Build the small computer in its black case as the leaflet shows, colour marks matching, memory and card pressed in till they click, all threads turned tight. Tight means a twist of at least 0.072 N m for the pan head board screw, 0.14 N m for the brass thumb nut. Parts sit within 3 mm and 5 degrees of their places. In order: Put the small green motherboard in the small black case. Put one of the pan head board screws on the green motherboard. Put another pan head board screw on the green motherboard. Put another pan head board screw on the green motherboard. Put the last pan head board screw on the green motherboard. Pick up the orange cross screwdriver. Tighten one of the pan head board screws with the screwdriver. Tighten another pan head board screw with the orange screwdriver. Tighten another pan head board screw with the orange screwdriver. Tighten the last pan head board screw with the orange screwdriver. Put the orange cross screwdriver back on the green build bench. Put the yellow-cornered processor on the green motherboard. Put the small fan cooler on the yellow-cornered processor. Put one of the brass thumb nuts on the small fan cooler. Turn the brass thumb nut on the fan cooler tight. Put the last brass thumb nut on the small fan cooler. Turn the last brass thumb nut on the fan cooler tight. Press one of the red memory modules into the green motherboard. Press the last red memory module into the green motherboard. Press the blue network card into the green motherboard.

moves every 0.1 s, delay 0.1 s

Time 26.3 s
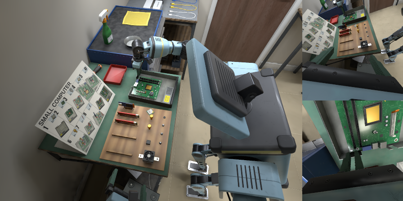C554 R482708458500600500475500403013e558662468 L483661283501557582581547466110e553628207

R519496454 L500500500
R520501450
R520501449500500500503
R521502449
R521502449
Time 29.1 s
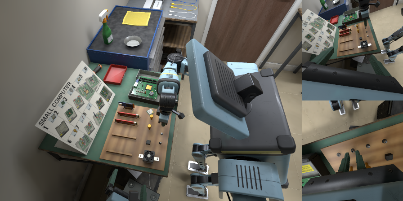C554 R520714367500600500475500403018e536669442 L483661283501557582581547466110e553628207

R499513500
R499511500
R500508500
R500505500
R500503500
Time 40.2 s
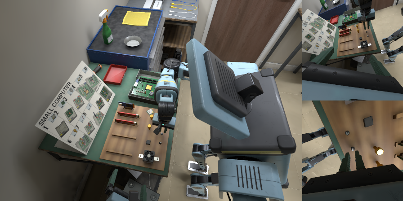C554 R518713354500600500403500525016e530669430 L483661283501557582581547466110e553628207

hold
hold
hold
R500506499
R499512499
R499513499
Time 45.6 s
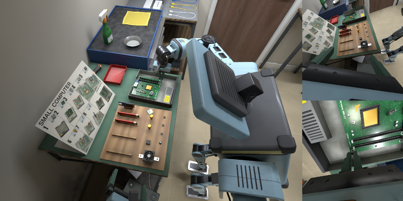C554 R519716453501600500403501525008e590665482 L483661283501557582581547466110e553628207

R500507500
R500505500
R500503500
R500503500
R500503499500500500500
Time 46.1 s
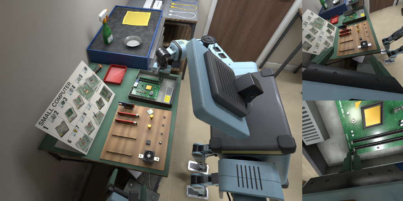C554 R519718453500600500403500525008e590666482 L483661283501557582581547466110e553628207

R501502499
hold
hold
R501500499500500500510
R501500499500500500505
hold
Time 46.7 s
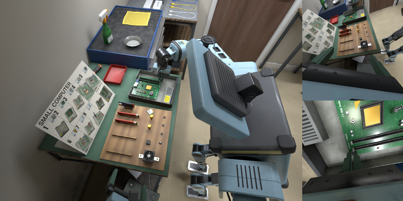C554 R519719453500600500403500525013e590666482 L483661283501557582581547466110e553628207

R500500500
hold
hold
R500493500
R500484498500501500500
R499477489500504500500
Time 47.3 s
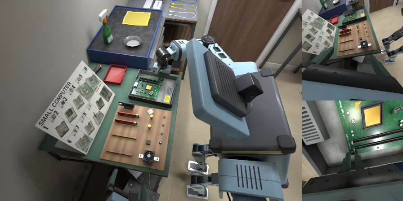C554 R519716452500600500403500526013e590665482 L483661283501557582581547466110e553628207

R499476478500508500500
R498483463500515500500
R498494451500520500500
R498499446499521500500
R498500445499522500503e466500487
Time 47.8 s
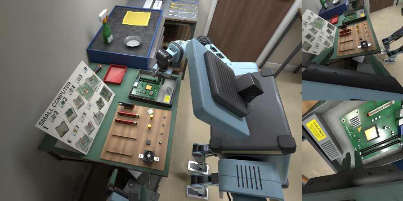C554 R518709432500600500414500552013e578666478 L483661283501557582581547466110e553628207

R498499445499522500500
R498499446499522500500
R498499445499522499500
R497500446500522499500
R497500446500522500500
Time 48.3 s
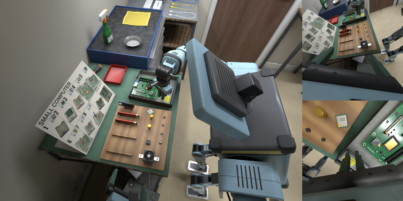C554 R517708402500600500442500582016e557666466 L483661283501557582581547466110e553628207

R498499446499522500500e463499467
R498499446499522500500e464497463
R498499445499522500500e466498461
R498500446499522500500
R498499445500522500500
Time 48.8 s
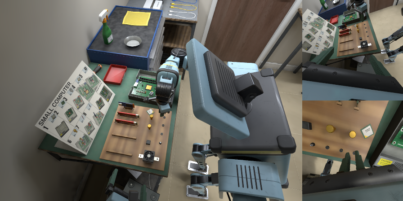C554 R516708372500600500480500598016e538666445 L483661283501557582581547466110e553628207

R498499445500522500500
R498499446499522500503
R497502448499521500500
R497505452499520500500
R499512468500513500500
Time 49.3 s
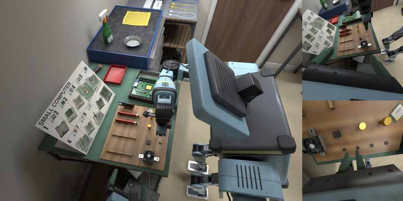C554 R515709343501600500520500598019e527666418 L483661283501557582581547466110e553628207

R500518486500506501500
R500513497
R500504500
hold
hold
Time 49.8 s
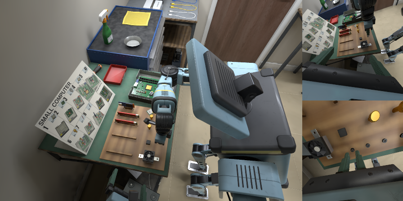C554 R515714340500600500525500597019e526668415 L483661283501557582581547466110e553628207

hold
hold
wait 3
R499506500500500500497
R499511500
R499513500
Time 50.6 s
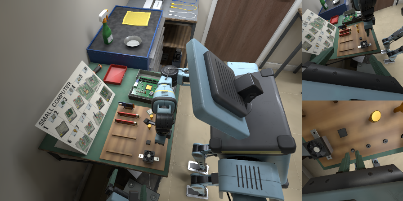C554 R515716340500600500525500597016e526669415 L483661283501557582581547466110e553628207

R500511500
R500509500
R500505500
R500502500
hold
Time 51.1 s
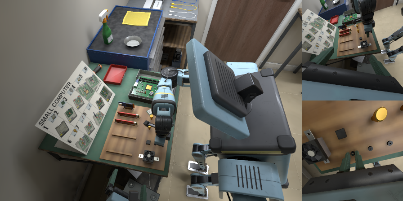C554 R515720340500600500525500597016e527672415 L483661283501557582581547466110e553628207

R500500500500500500484
hold
hold
hold
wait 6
R500494500
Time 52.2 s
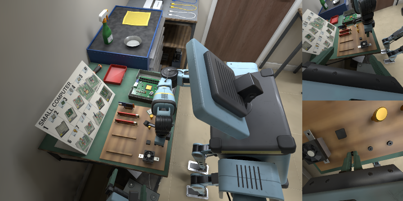C554 R515720340500600500525500597008e527671415 L483661283501557582581547466110e553628207

R500486502
R500478509
R499475520
R497482536
R496492548
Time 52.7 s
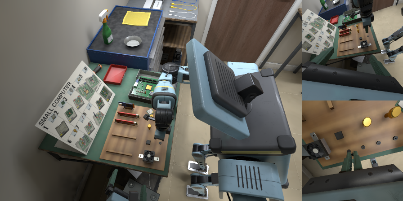C554 R514710348499600500525500597008e528666423 L483661283501557582581547466110e553628207

R496498553
R496499553
R496498553
R496498553e526496542
R496498553
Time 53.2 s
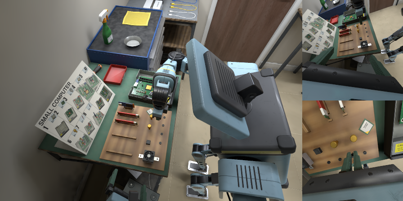C554 R512709377500600500525500597008e540666448 L483661283501557582581547466110e553628207

R496497553
R496498553
R496499553
R496501552
R497504547
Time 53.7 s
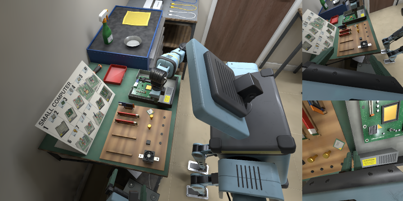C554 R509708406500600499525501597008e556666466 L483661283501557582581547466110e553628207

R498511531
R499517514
R499513504
hold
hold
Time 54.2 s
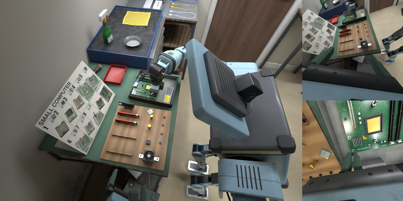C554 R509713415500600500525500597008e562668470 L483661283501557582581547466110e553628207

hold
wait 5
R500502500
R500505501
R500508501
R500508500
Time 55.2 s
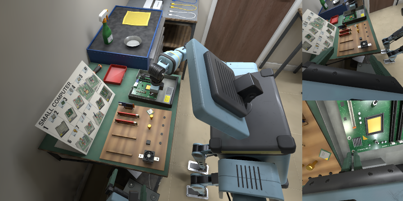C554 R509715415500600500525500597008e562669470 L483661283501557582581547466110e553628207

R500507500
R500506500
R500505500e500498500
R500504500
R500505500
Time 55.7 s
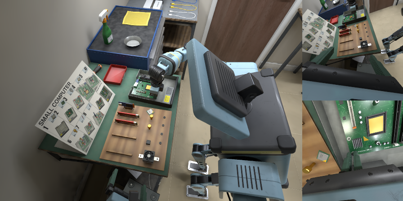C554 R508717415500600500525500597008e562669470 L483661283501557582581547466110e553628207

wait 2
R500503500
R500500500
R500500501
hold
R501501501
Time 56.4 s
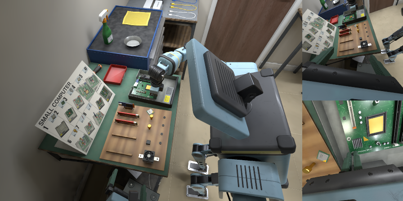C554 R508717415500600500525500597008e562669470 L483661283501557582581547466110e553628207

R500503501
R500504500
R500503500
hold
hold
R500501500500500500510
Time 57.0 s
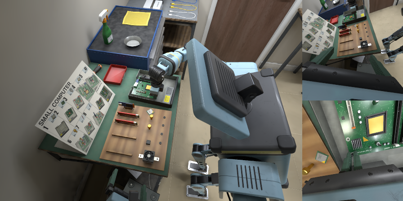C554 R509719416500600500525500597008e563670470 L483661283501557582581547466110e553628207

R500501500500500500505
hold
hold
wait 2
Le499505498
Le498513495
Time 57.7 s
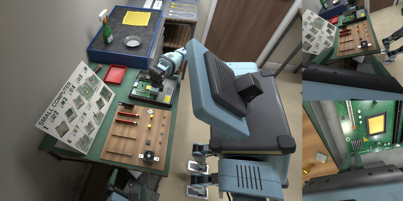C554 R509719415500600500525500597013e563670470 L483661283501557582581547466110e553629206

Le497518494
Le497520494
Le496519495
L500499501e496518496
Le497515497
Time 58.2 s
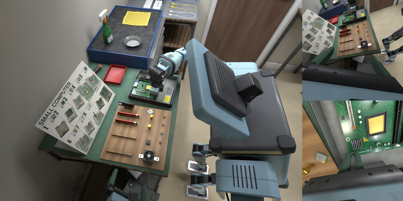C554 R509719415500600500525500597013e563669470 L483661283501557582581547466110e551639203

Le496515498
L500500500
Le499510498
Le498513498
Le497512499
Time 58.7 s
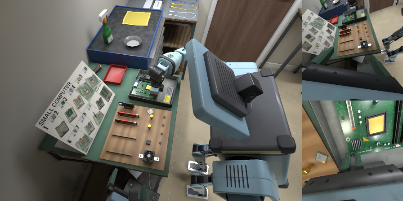C554 R509719416500600500525500597013e563669470 L483661283501557582581547466110e550645202

L499500500e498510499
Le498510499
L500500500500499500500e498510499
L500500500e498512499
L500500500e497509500
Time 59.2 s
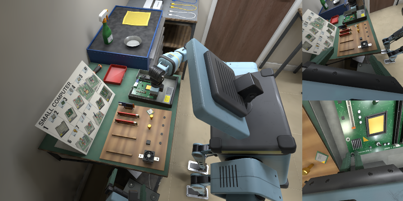C554 R509719416500600500525500597013e563670470 L483661283501557582582547466110e548651202

Le497508500
hold
Le497507500
Le496509500
Re500500500 Le496509501
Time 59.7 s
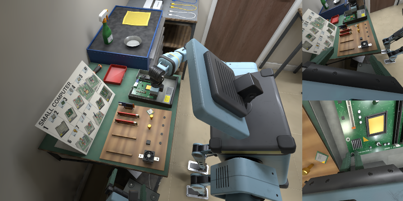C554 R509719415500600500525500597013e563670470 L483661283501557582582547466110e547655202

Re501499500 Le497508501
Le497509502
L500500501
Re500500500 Le497507502
hold
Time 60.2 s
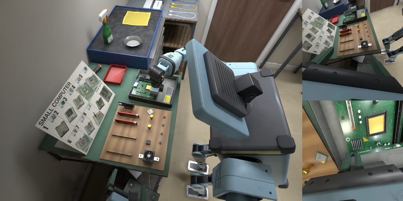C554 R509719415500600500525500597013e563670470 L483661283501557582582547466110e545659203

hold
hold
hold
R500492500
R500484501500500500503
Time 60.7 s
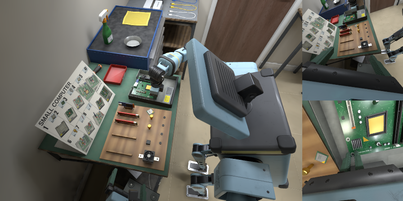C554 R509719416500600500525500597013e563669470 L483661283501557582582547466110e545659203

R501474506501501503500
R504467514503502506507
R507465526505503510500
R510469537506505514507
R511471542507506516500 L500500500
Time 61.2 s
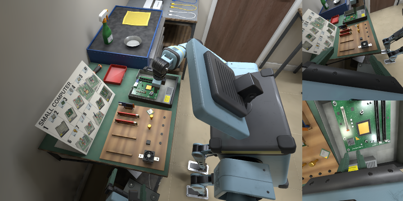C554 R511703424488599505528498596029e573663476 L483661283501557582582547466110e545659203

R511471543507505517507e547487517
R511471542507505517500
R511471541507505517506
R511471541506505517500
R510473539505504516503
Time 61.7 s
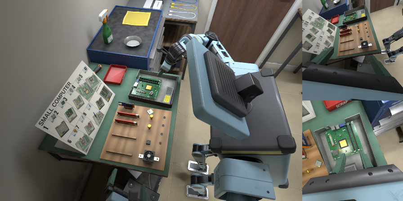C554 R516687447458589520539498592043e599658484 L483661283501557582582547466110e545659203

R508478531504503513500
R506484521503502509500
R502492511502502505500
hold
hold
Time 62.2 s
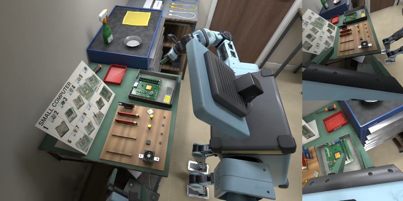C554 R519678459444579527543500590046e612658484 L483661283501557582582547466110e545659203

hold
hold
B499498504
B497495512
R501500500 B495491521
B493487530
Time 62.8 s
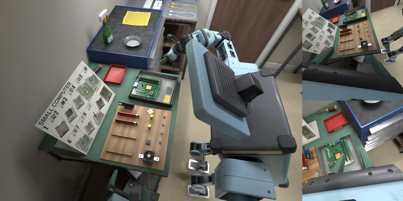C554 R517678458444579526541500591046e609658486 L485661281499557582583547468110e551659203

B492483538
B490479545
B489476552
B487474559
B486471564
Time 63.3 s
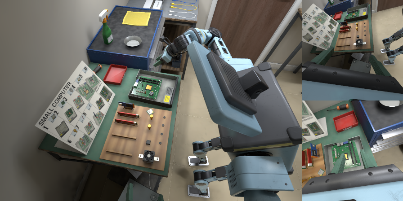C554 R505678450440579516526500597046e589658493 L503661270486557581587547482110e583659204

B485469569
B485467574
B485465577
B484463580
B483463581
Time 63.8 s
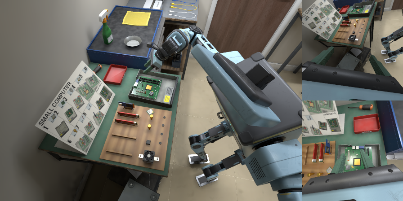C554 R488678433438579499498500600046e556658497 L535661259464557574588547507110e632659219

B483463581
B483463582
B484464580
B484465578
B485466575
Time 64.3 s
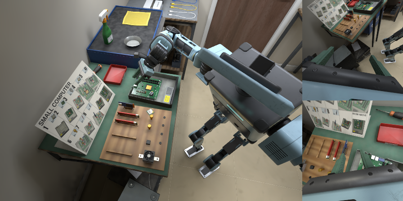C554 R476678410442579480468500595046e521658491 L573661258443557559582547533110e677659249

B485468571
B486470567
B487472561
B488475555
B490479548
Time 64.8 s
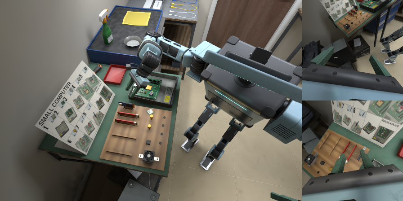C554 R471678388448579466445500584046e495658479 L604661266430557543571547553110e706659282

B491482540
B493486533
B494490524
B496493516
B498497507
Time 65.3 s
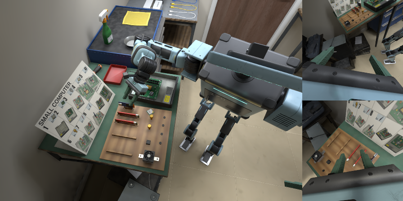C554 R471678376453579460435500576046e484658471 L618661273425557534563547562110e716659299

hold
hold
hold
hold
R492503512498508497500
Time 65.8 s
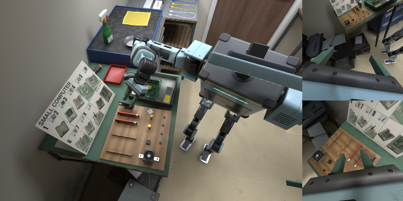C554 R471678376453579459434500575046e484658471 L619661273425557533563547562110e717659299

R485506525496516494500
R478508538494523492500
R474509546493529491500
R473511550494531490500
R474511550494531490500
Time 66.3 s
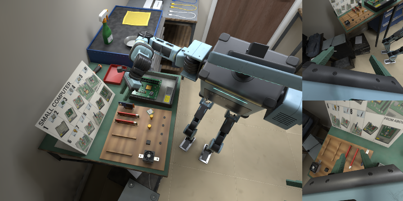C554 R460682393450582471469514594046e493657485 L619661274425557533563547562110e717659299

R475511551494532490500e519500522
R476512551494532490500e518502520
R476512551493532491500e517502517
R476512550493532492500e516499515
R478512547494530493500e512497510
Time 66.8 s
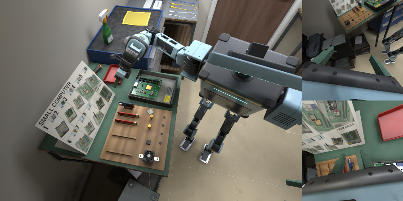C554 R447688421454588490531526591046e503657496 L619661273425557533563547562110e717659299

R478512544495529493500e509498508
R479511540494528494500e505500504
R478511539494527495500e504501503
R477511538494527497500e502502502
R476512537494528497500
